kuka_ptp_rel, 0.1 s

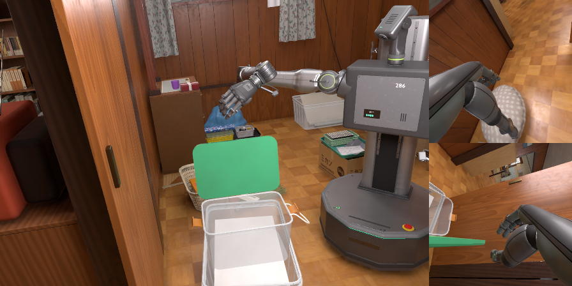R joints 22 90 135 47 -86 28, 541 -544 844, 29 -58 -76, 96 19 22, 41, tips 18 26 148, 25 85 149, 5 86 149, -15 86 145, -33 89 130. L joints 46 19 103 17 -109 16, 728 265 664, 0 0 -100, -100 0 0, 114, tips 18 13 147, 25 -124 148, 5 -125 149, -15 -125 145, -33 -123 122. Torso joints 369. Camera 1636 245 1311, -71 -58 -40, -60 80 -9

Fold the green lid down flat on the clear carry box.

R: PTP_REL {A1 -0.08, A2 0.15, A3 -0.01, A4 0.04, A5 0.14, A6 0.08}
R: GRIP(41.7)
L: PTP_REL {A1 -0.01, A2 0.00, A3 0.06, A4 0.00, A5 -0.04, A6 0.01}
SET_torso({t1 -8.6})
